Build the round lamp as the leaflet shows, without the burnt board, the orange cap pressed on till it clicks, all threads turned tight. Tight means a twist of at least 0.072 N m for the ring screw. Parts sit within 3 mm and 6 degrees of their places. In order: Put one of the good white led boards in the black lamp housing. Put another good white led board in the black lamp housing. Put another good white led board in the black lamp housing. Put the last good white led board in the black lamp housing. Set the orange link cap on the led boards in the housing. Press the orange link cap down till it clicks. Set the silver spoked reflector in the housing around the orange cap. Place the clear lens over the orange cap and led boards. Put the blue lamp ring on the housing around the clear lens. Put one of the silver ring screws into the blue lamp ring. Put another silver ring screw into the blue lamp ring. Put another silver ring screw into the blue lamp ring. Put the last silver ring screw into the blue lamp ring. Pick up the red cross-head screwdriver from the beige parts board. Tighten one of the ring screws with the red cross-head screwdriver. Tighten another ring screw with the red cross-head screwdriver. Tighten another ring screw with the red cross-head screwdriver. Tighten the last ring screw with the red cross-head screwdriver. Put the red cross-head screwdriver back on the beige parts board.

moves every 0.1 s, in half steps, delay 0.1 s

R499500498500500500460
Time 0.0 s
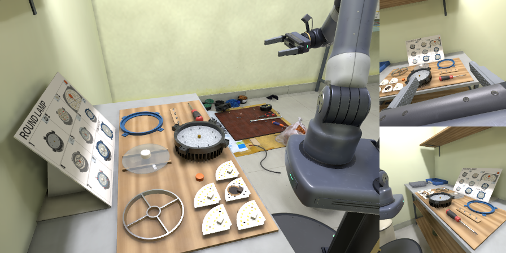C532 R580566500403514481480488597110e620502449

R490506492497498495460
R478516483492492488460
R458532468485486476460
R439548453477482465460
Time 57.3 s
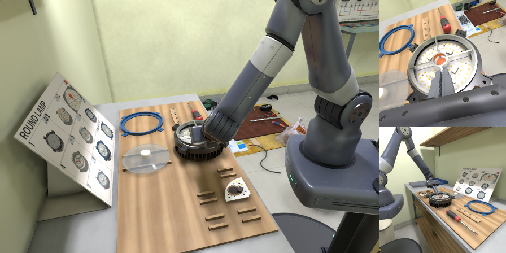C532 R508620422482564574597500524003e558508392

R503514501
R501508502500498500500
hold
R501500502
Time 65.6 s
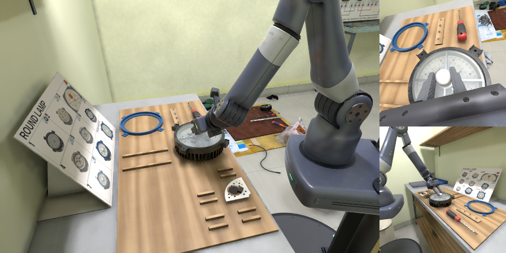C532 R505617433463565567587500549031e564503401

hold
R500498500
R500494500
R499480503
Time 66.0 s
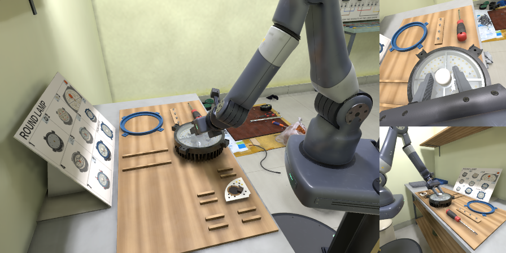C532 R505618432463565567587500549043e564503401

R496464509
R480458532
R459460559500502500477
R443480579
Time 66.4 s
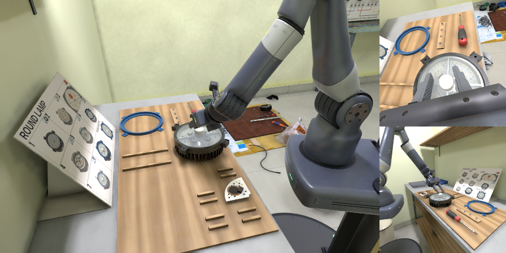C532 R501610437463565567588500548043e568501405

R437500588503500501500
R436516589
R436522589
R436526589501500502500
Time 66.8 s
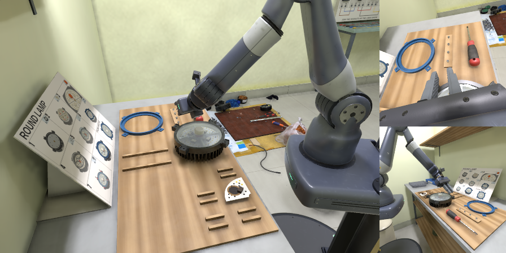C532 R487611455464564567588500548020e559506414

R437528588
R438528585501500502500
R440528581
R447528574501500502500
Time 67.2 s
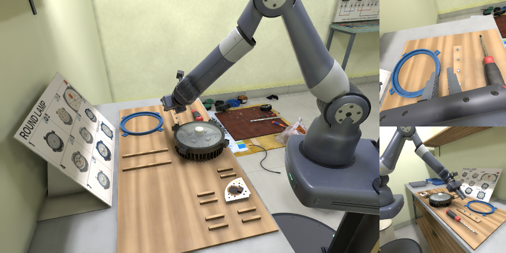C532 R473617474464564568588500548020e548516424

R458526557
R473524536
R486520519
R495510508
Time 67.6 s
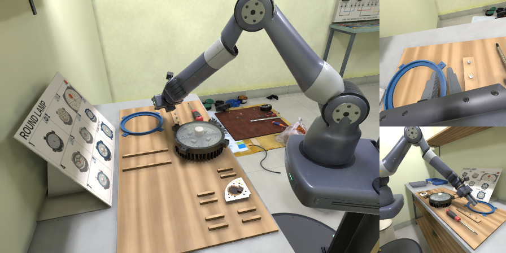C532 R465623485463564568588500548020e542523429

R499502503
hold
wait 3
R503498498
hold
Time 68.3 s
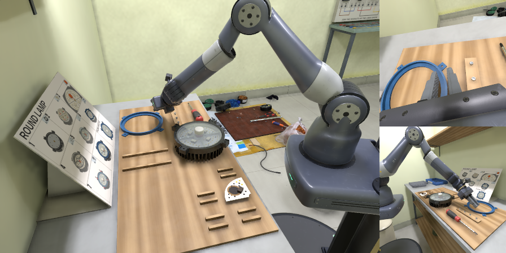C532 R465624486463563568588500548020e542524429

hold
hold
R501510497
R500524496
R498530497500498500500
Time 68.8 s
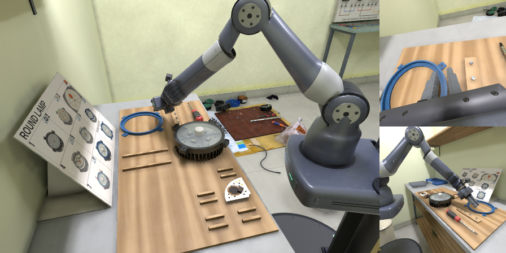C532 R465625485463563568588500548020e540525429

R499528498
R502524499
R502520499
hold
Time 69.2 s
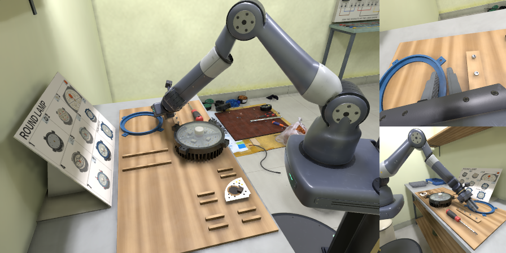C532 R464632485463563568588500548020e538528430

R503502501
hold
R503498501500500500480
hold
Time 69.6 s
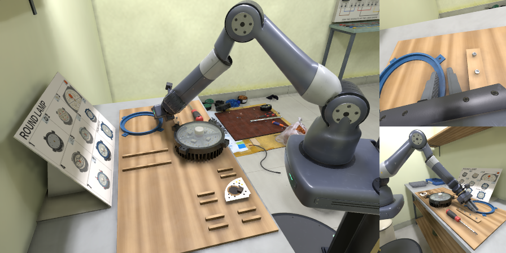C532 R464632485463563568588500548020e538529430

hold
hold
hold
hold
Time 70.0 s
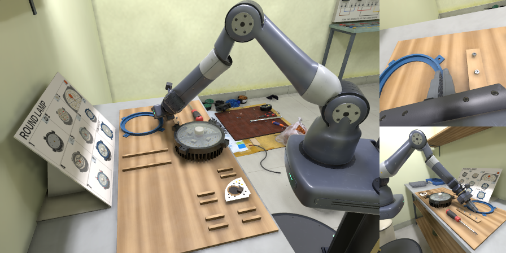C532 R464632485463563568588500548004e538529430

R502498499501500502500
hold
hold
R503482501
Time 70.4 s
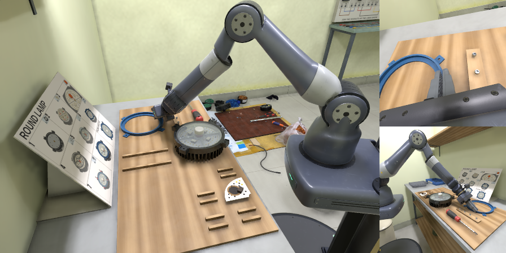C532 R464632485463563568588500548004e538529430

R504464500
R512440492
R523424483
R544422469
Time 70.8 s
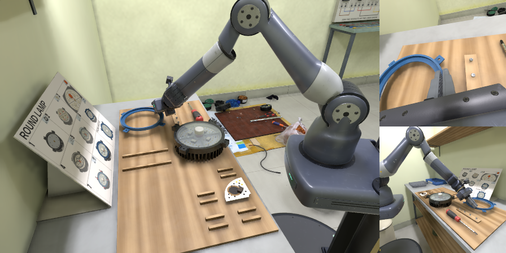C532 R467621483462563568587500548004e544521428

R563438457
R574454448
R579466445
R582476443
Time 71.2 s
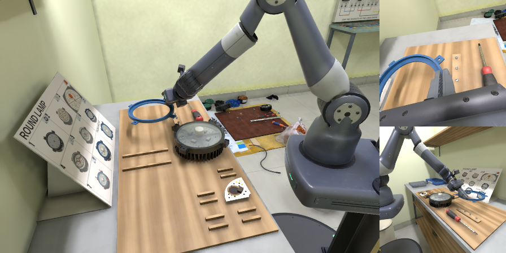C532 R482610473462563568587500549004e557508421

R584484442
R584486439
R584488442
R586490441
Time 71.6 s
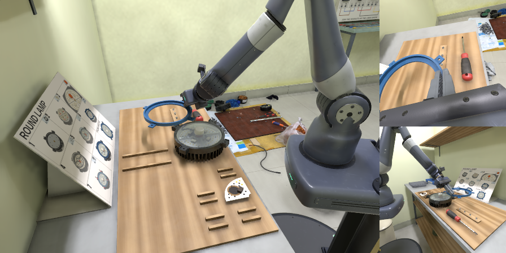C532 R500607460462563568587500549004e570500414

R584492442
R580496444
R578500448
R566510455
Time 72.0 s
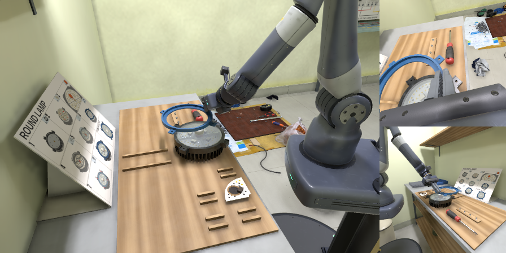C532 R517606448462563568587500548004e582495409

R550518466
R526522481
R509522492
R503516498
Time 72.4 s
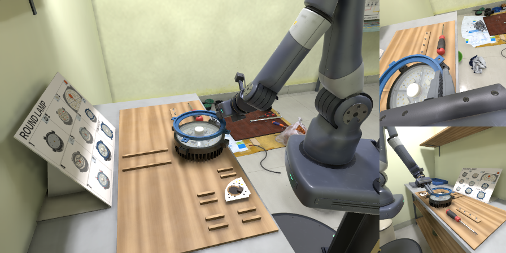C532 R524610443463563568588500548004e581496406

hold
hold
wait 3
R499498503
hold
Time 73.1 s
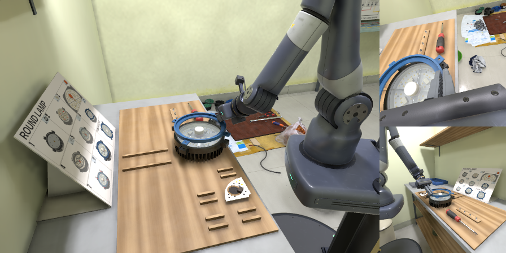C532 R524611443463563568588500548004e580496406

hold
hold
R496506505499498503500
R494516509498496504500
R497522507
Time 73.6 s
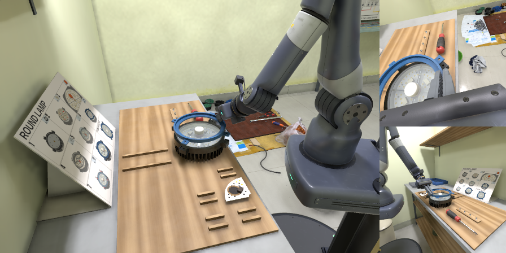C532 R523612443461563568587501549004e578497407

R501522502
R500514500
R500504500
hold
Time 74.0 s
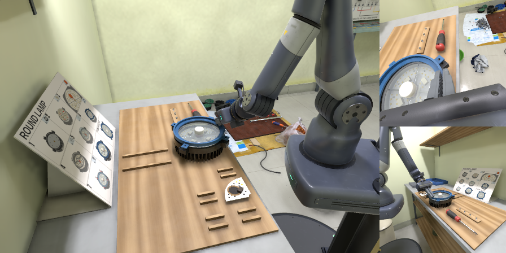C532 R523616444461563567587501550004e573498407

hold
R501500502
R501504502
R501506502
R500506500
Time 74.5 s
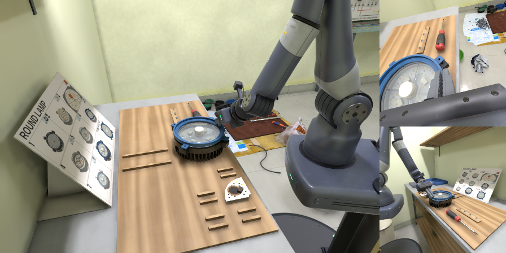C532 R523617444461563567587502550004e572499407

R500504500
R502506499
hold
hold
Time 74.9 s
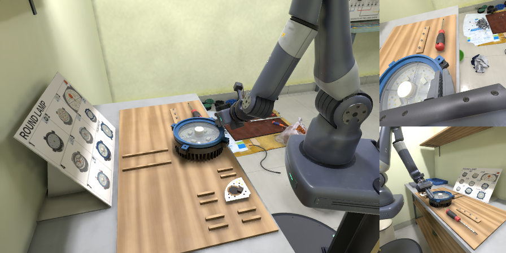C532 R523617444460562567587502550004e571499406

R502490499
R502476499
R501466502
R501470502
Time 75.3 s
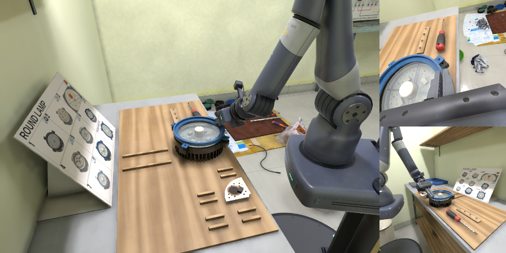C532 R523614444461563567587501550004e577497407

R500482500
hold
hold
hold
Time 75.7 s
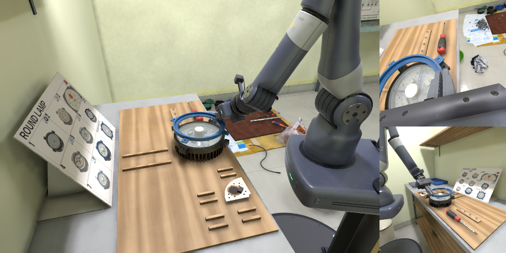C532 R523611444461563567587501550004e580496407

R500506500502500499500
R502514499
R500520500
R501522502
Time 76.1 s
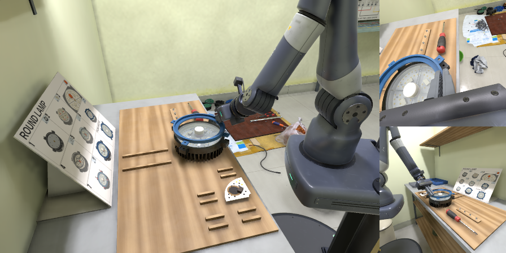C532 R523614444461563567587500550004e576497407

R501514502
hold
hold
R502500499
R500504500501500502500
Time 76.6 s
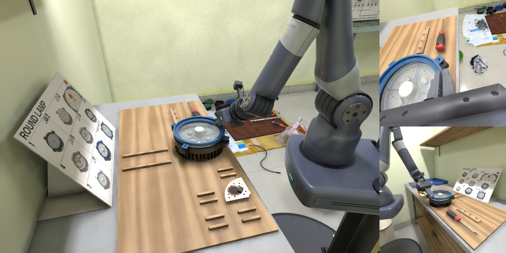C532 R523616444461563567587500550004e573498406

R501506502
R501506502
R501506502
R500506500500500500500
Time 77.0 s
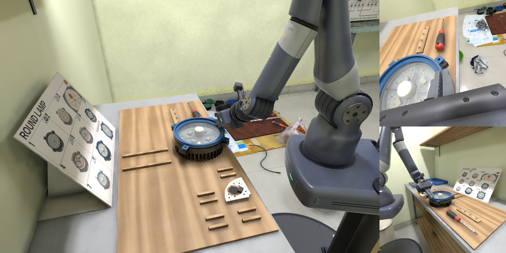C532 R523617444461562568587500550004e571499406

hold
hold
R500490500
R502476499
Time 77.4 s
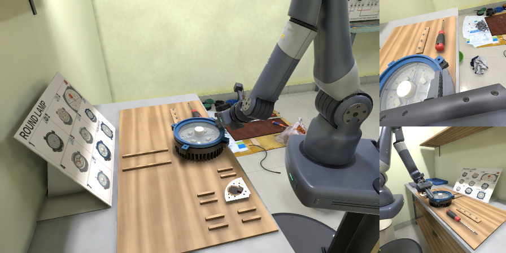C532 R523616444461562568587500550004e572499406

R503468501
R501470502
R501482502
R500492500
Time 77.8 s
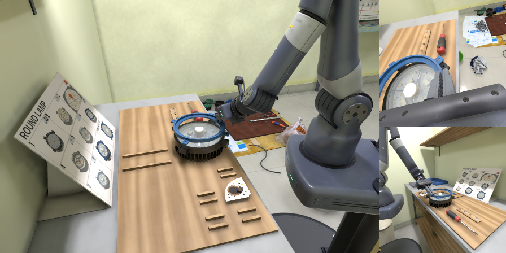C532 R523611444461562568587500550004e579496407

hold
hold
R501506502
R500514500501500502500
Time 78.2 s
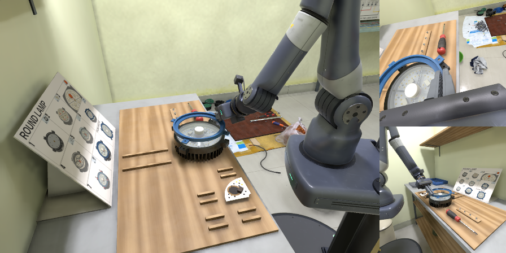C532 R523611444461562568587500550004e579496407

R500520500
R500522500
R501514502
hold
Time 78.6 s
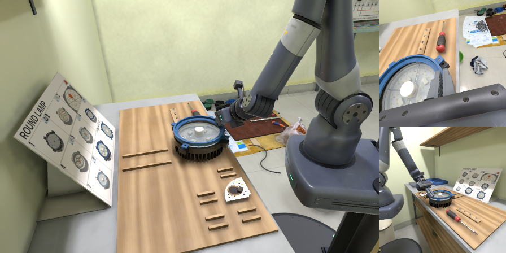C532 R523615444461562568587500550004e573499406

hold
hold
R500502500
R500504500498502501500
R500506500
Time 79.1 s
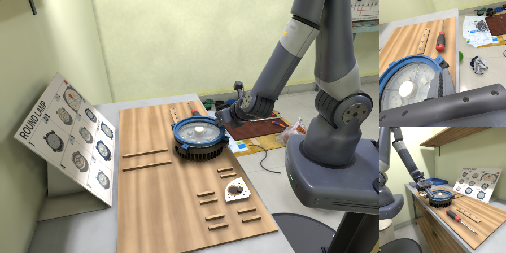C532 R523616444461562568587500550004e572499406

R501506502
R501506502
R503506501
R502504499500500500500
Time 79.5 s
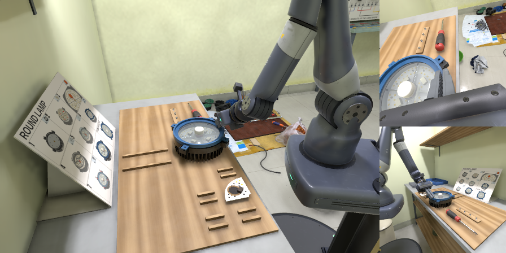C532 R523617444461562569587500549004e570500406

hold
hold
R502496499
R502488499
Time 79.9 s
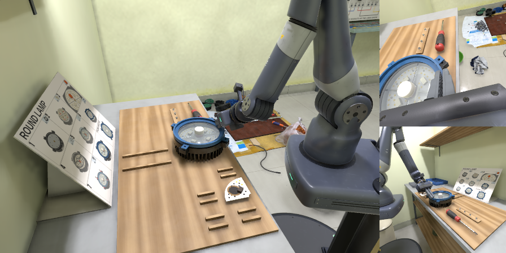C532 R523617444461561569587500549004e571500406

R503486498500508500500
R507492493500514500500
R505498492500510500500
R503500498500504500500
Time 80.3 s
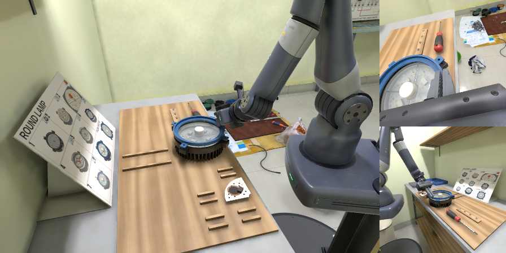C532 R524615442466562571590500544004e572499404

hold
hold
R500502500
R501504502
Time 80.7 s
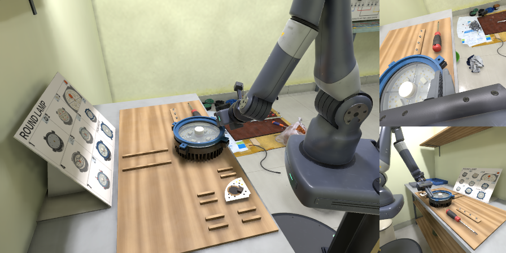C532 R524616442467562571590499543004e572499404

R501508502
R503510501
R503510501
R500506500
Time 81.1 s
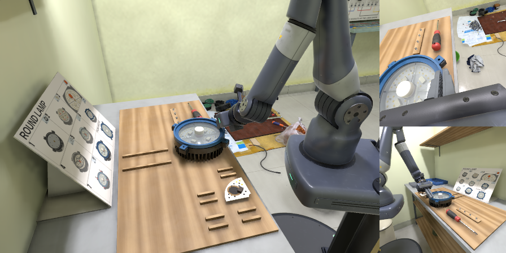C532 R524618443467562571590499543004e569500404

R500502500
hold
hold
R501502502500498500512
hold
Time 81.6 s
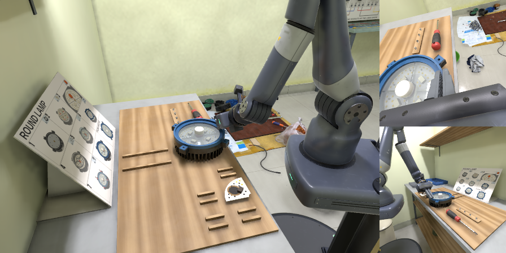C532 R524618442466561571590499543006e568501404

R501500502
hold
R501490502
R501472502
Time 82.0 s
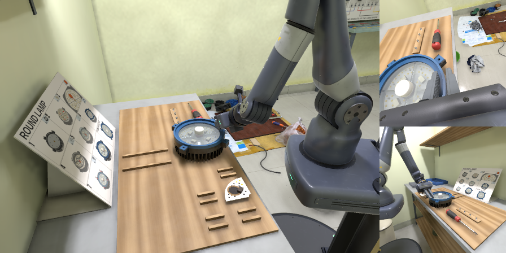C532 R524618443466561571590499544016e569500404

R491460513493502497500
R474458533484502494500
R455470552474502488507
R444490562468502487500
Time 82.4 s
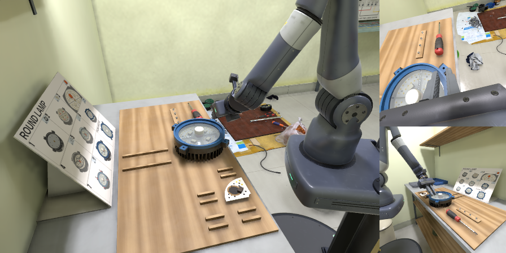C532 R519610449471571564591499542019e580496410

R439506565467500485500
R439516568467498485500
R439522568467500485500
R440524566466500484500
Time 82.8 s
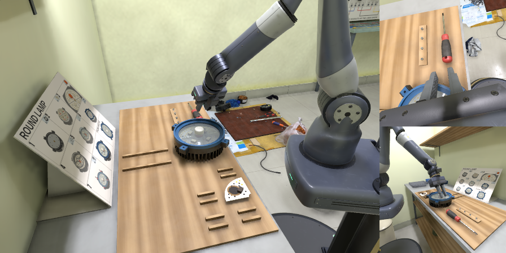C532 R505613464480587545591500541023e573499420

R441524564464500485500
R441522564465500487500
R440522562465500487500
R442522561467500485500
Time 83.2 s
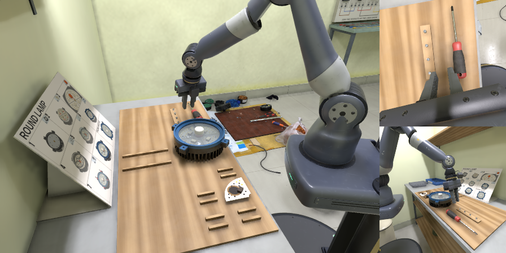C532 R492618478491597521591500540023e559510435

R447522558471500488500
R455520548476500492500
R469516534482500495500
R482516521491500496500
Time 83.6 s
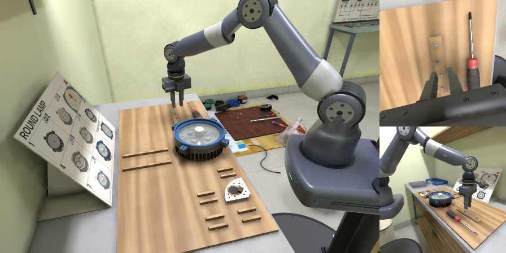C532 R482623488499600502592500540023e548526447

R492512510496500498500
hold
hold
hold
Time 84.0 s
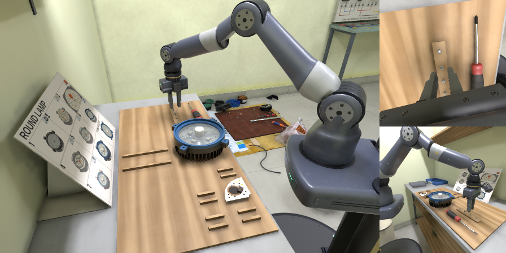C532 R481625489500600500592500540023e546529449

hold
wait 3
R501510497
R501522497
R501526497
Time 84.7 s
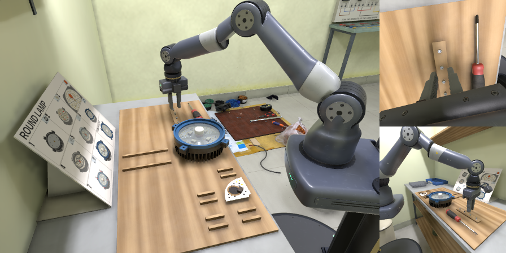C532 R481627489501600500592499540023e545530449

R500524500
R500522500
R502516499
R502508499
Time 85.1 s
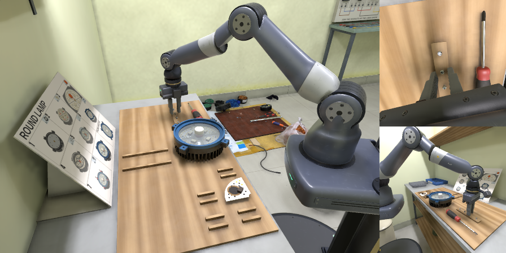C532 R481632489501600500592499540023e544532450

hold
hold
R502498499501500502477
hold
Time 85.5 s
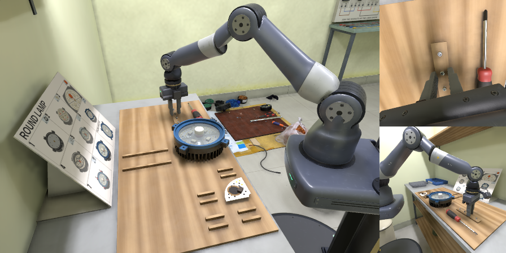C532 R481633489500600500592500540017e544532450

hold
hold
hold
hold
R503478501
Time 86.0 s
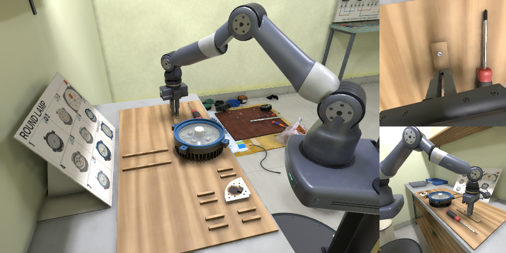C532 R481633489500600501592500540008e544532450

R505456497
R513432482500496500500
R523422466499492498500
R539428442499486498500
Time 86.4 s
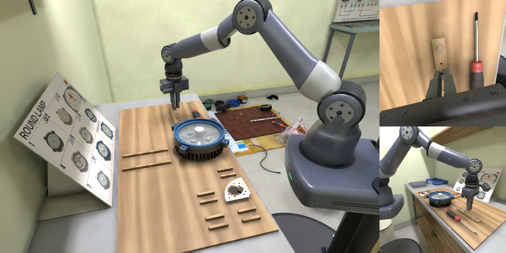C532 R483620485500600500590500543008e549524446

R550450423500482500500
R557468411500478500500
R561482406497476499500
R564492407497478499500
